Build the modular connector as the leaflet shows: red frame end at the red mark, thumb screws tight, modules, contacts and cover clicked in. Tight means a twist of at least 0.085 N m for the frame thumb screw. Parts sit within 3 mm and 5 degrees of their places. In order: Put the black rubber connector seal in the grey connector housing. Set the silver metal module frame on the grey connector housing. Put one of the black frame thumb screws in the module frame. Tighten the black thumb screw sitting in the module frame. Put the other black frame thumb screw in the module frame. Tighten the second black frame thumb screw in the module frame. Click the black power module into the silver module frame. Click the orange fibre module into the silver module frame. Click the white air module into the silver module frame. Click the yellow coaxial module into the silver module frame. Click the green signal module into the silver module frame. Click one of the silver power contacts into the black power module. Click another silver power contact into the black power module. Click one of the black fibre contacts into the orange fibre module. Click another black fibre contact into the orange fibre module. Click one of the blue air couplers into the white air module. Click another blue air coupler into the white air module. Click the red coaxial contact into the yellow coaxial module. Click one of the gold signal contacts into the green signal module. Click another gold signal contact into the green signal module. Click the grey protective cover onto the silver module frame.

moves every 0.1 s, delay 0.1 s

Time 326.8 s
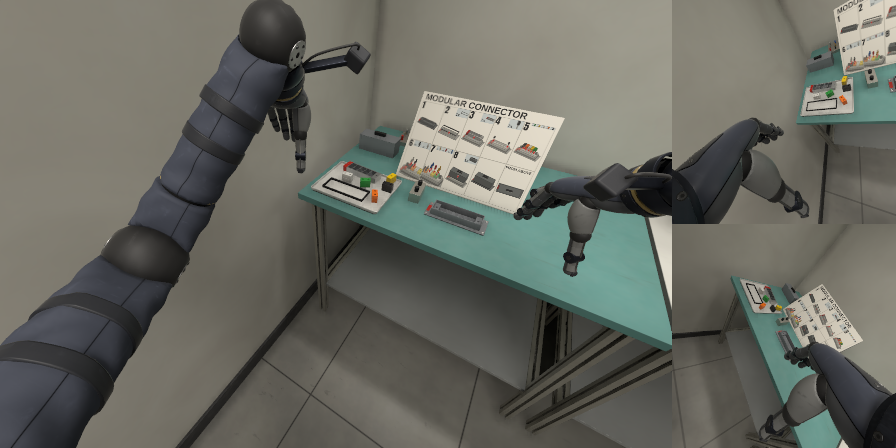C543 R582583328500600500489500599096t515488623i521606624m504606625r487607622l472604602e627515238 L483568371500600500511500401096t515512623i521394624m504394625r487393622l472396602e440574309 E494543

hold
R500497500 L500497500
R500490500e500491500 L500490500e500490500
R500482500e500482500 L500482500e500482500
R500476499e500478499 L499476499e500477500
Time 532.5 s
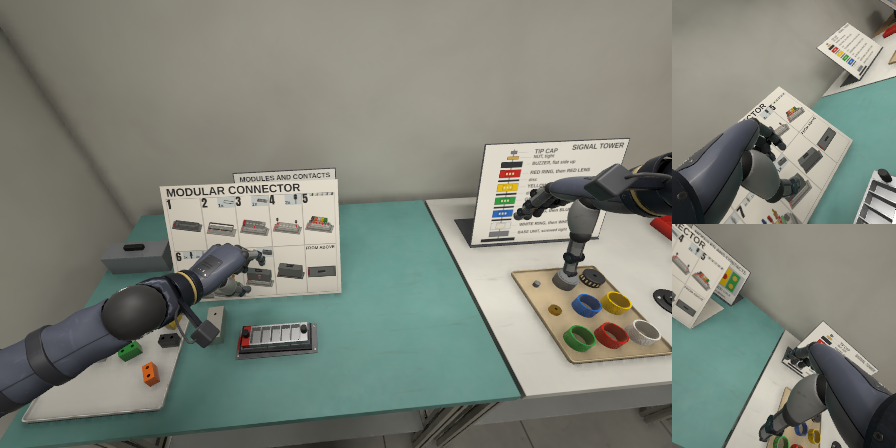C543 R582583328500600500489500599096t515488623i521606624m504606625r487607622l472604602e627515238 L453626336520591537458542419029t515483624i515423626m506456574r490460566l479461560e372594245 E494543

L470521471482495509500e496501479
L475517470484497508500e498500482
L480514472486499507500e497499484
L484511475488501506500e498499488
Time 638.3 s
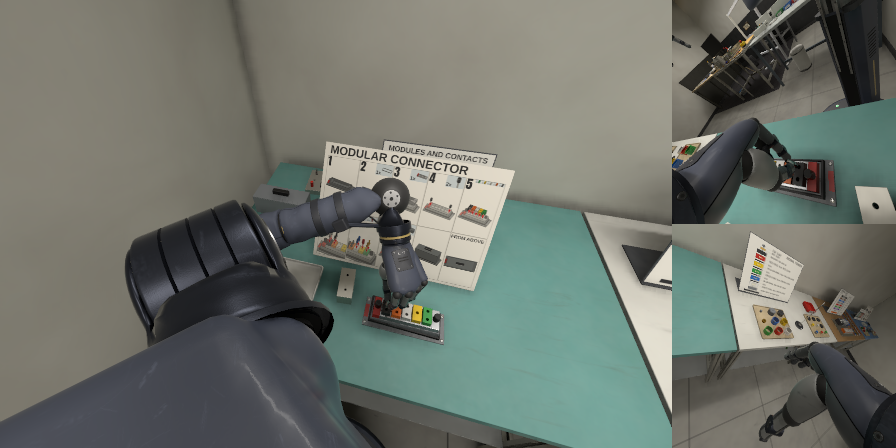C549 R625580199500600500585500552096t515488623i521606624m504606625r487607622l472604602e563512120 L529642317500600494472506596000t515463624i517445626m507456566r490458559l478459553e451614333 E559549

hold
hold
L500502500499500499500
L500503501498500499500
L500504500
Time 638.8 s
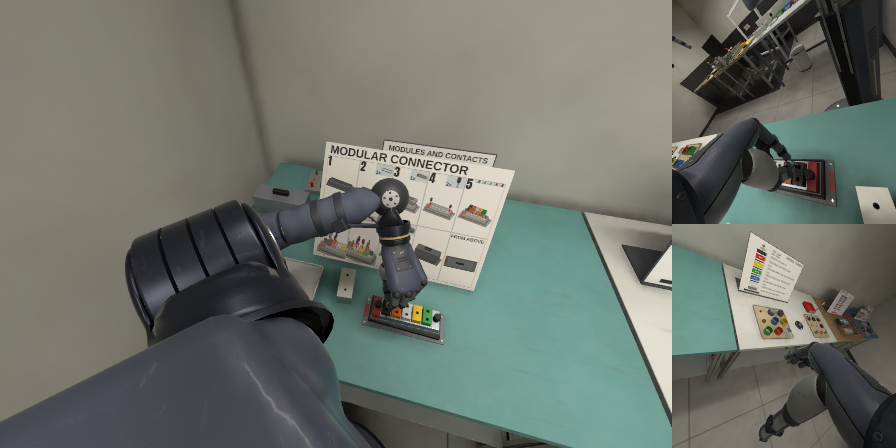C549 R625580199500600500585500552096t515488623i521606624m504606625r487607622l472604602e563512120 L529643317501600492472508596000t515463624i517445626m507456566r490458558l478459553e451614333 E559549

L500505500
hold
hold
hold
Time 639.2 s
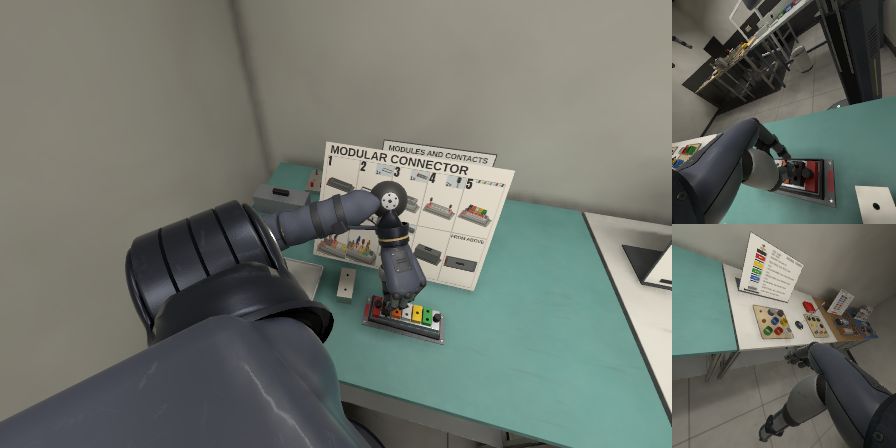C549 R625580199500600500585500552096t515488623i521606624m504606625r487607622l472604602e563512120 L529644317501600492472508596000t515463624i517445626m507456566r490458558l478459553e450614332 E559549

L500504500
L500508500
L500509500
L500508500
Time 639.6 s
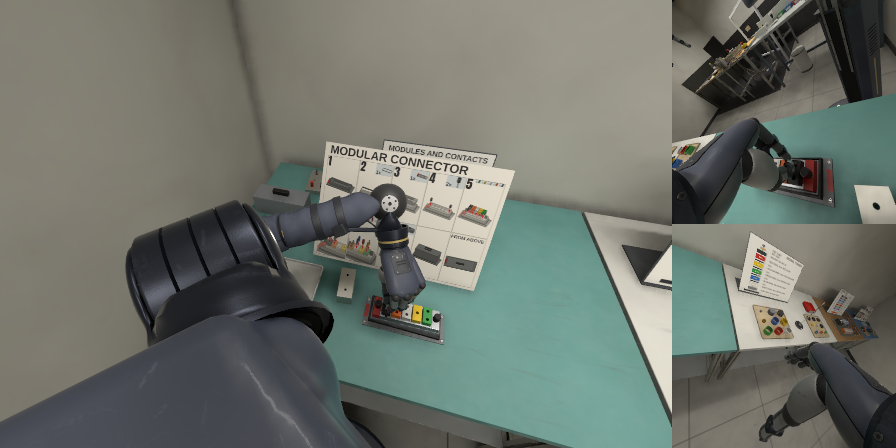C549 R625580199500600500585500552096t515488623i521606624m504606625r487607622l472604602e563512120 L529646317501600492472508596000t515463624i517445626m507456566r490458558l478459553e450615332 E559549

L499505500
hold
L500499500t501493498i501508497m500500499r500499499l500499499
L500497501t501492498i501509497m500500498
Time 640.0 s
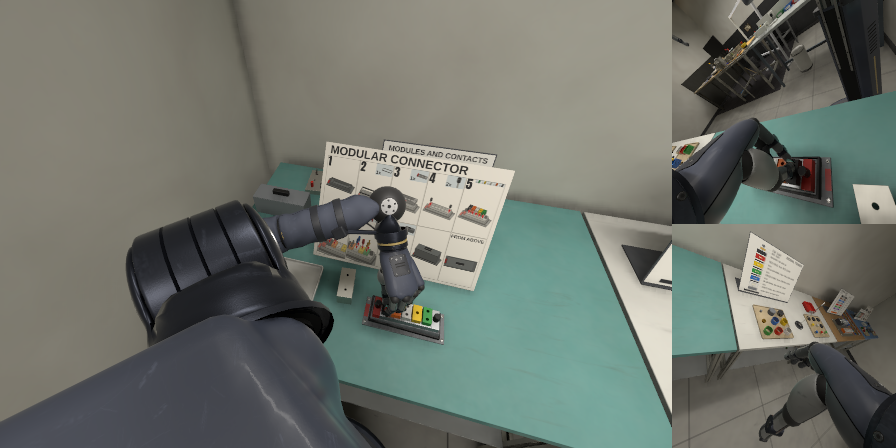C549 R625581199500600500585500552096t515488623i521606624m504606625r487607622l472604602e563512120 L529647317501600492472508596000t515463624i517445625m507455565r490458558l478459553e450615332 E559549

L500496501t501491497i501510496r500499498l500499499
Lt501494499i501506498
Lt501494498i501508497
Lt501492498i501509497
L500498500t501491497i502510496l500500499
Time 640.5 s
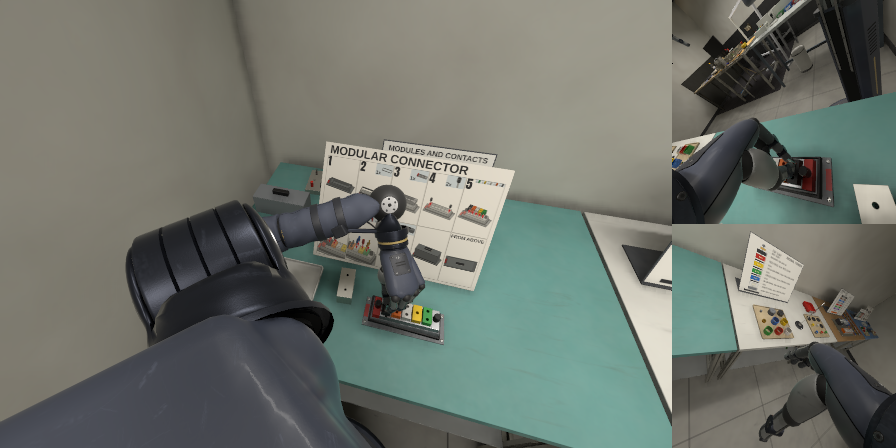C549 R625580199500600500585500552096t515488623i521606624m504606625r487607622l472604602e563512120 L529646317501600492472508596000t515462624i516445625m507455563r490457556l478458551e450615332 E559549

Lt501490497i502511496m500499499
Lt501492497i502508497m500500499
Lt500498499i500503499m500501500l500500501
L499495500t500501500i499499500m500501501
L499482502500499500500t500502500i499498500
L497470507501496500500t500503500i499497500
L492466522502486501500t500504500i499494500m500500502r500501502l501500501e487487507
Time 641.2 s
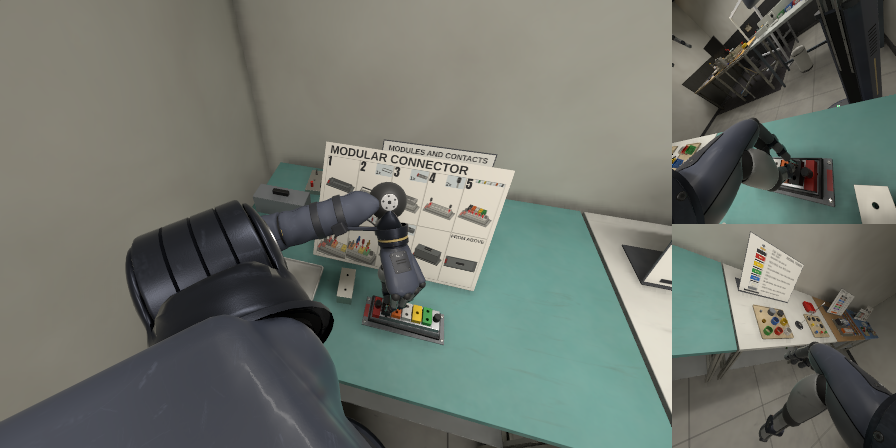C549 R625580199500600500585500552096t515488623i521606624m504606625r487607622l472604602e563512120 L529641318501600492471508595000t515464624i516444625m507456564r490457556l477458552e450613334 E559549

L486468538504476501500m500501505r500503503l501503503e476484503
L481472546505471501500m500500503r500502506l501501503e470483499
L477474547505470500500m500502504l501502504e470487493
L472479545504469499500t500501500m499502504r500500503l501502503e470496483
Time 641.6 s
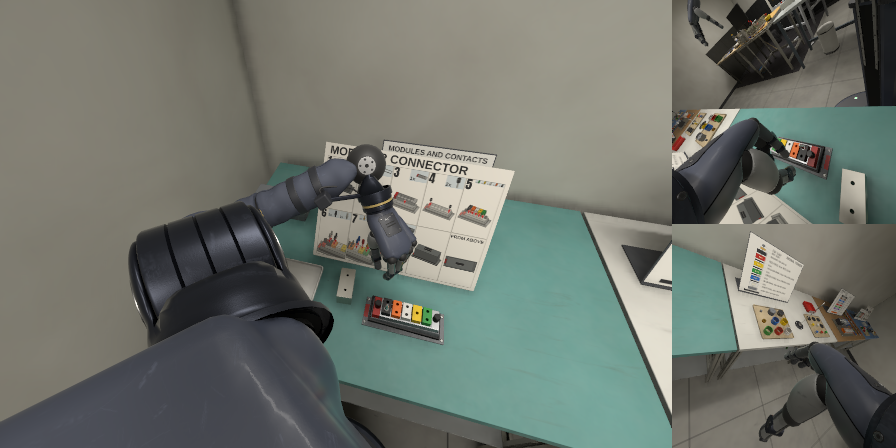C549 R625581199500600500585500552096t515488623i521606624m504606625r487607622l472604602e563512120 L522628334502600499439502579005t515467624i515438626m507456568r490460561l478460555e438606333 E559549

L465484542502468498500r500500502l501501503e472505472
L457491538500467497500m500500502r500500502
L451497534499468496500r500500502
L448502531498469496500m500499501r500500502l500500501
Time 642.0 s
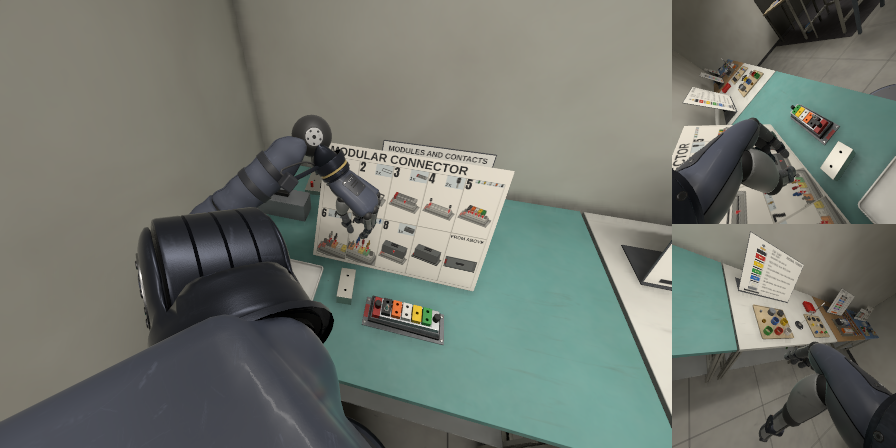C549 R625581199500600500585500552096t515488623i521606624m504606625r487607622l472604602e563512120 L506622352506600502410505542005t515468624i515438626m506458572r490460564l479461558e427610318 E559549

L447504530497470496500m500499501l500500501
L449505533496470497500m500499501
L454506537496471498500m500499501
L462507544496473499500m500499501
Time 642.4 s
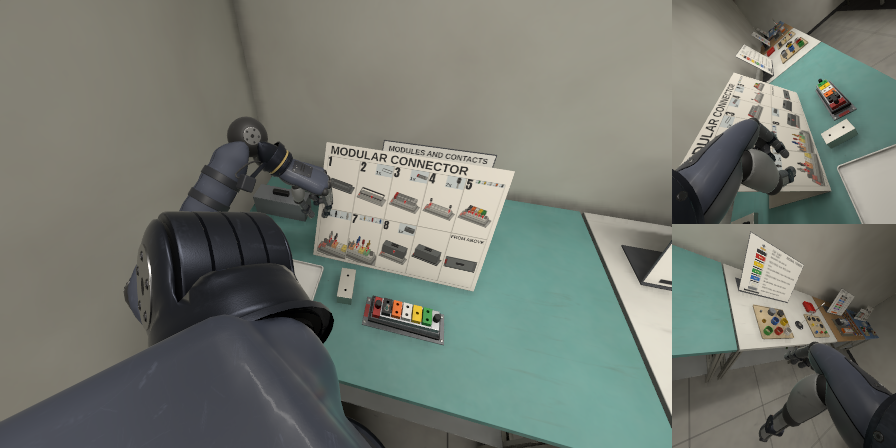C549 R625581199500600500585500552096t515488623i521606624m504606625r487607622l472604602e563512120 L484623366512599501401512498005t515468624i515438626m507457573r490460566l479461559e423614306 E559549

L471509550495476499500
L484510556496481501500
L496511559497485503500
L504511559498489503500
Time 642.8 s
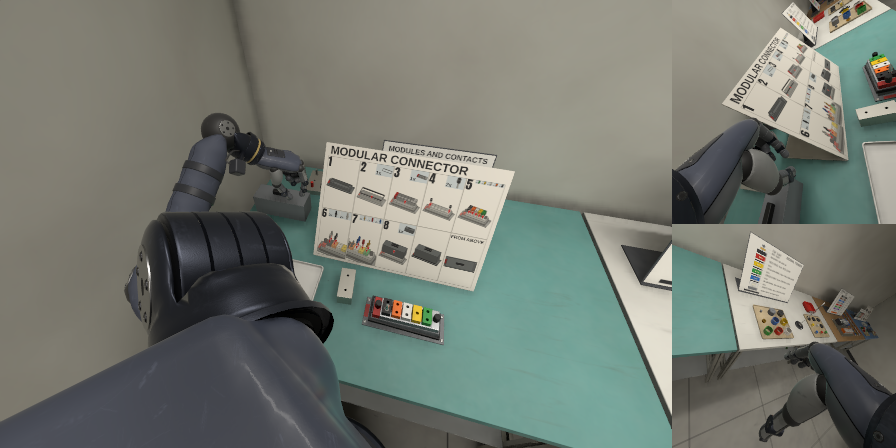C549 R625581199500600500585500552096t515488623i521606624m504606625r487607622l472604602e563512120 L474626388513599498407511466006t515468624i515438626m507457574r490460566l479461559e425610316 E559549

L509511559498491504500
L511511559498491504500
L511512558499490504500
L510516557500487504500
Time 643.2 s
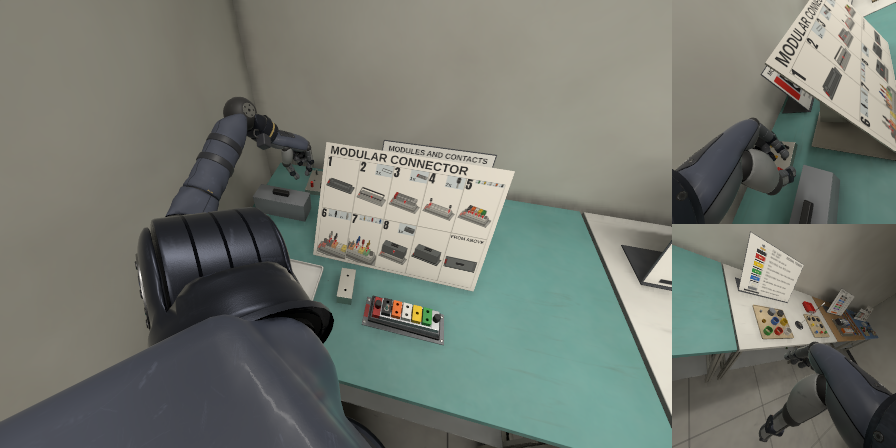C549 R625581199500600500585500552096t515488623i521606624m504606625r487607622l472604602e563512120 L477630413509600495412505453006t515468624i515438626m507457574r490460566l479461559e433601334 E559549

L511521555500483505500
L510529550501476505500
L510533545502472505500
L509531534503474504500
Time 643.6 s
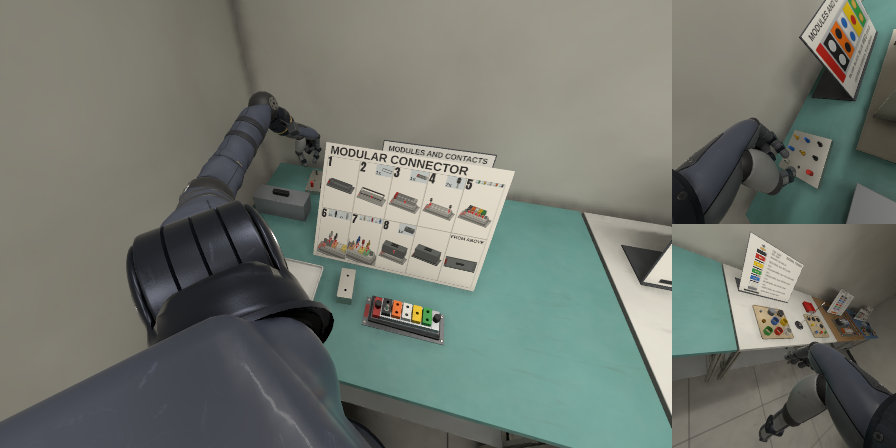C549 R625581199500600500585500552096t515488623i521606624m504606625r487607622l472604602e563512120 L480640435504600496430500429006t515468624i515438626m507457574r490460566l479461559e446596346 E559549

L507524523504479504500
L504517512503486503500
L502509505502493501500
L501504501
